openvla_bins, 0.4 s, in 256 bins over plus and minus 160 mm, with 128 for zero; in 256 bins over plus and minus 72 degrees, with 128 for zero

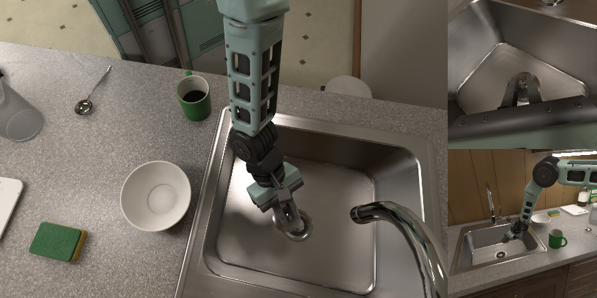R 151 159 583, 42 80 42, -83 53 -17, 19. Camera 753, -3 -36 -93

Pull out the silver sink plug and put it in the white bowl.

73 103 83 131 131 138 1
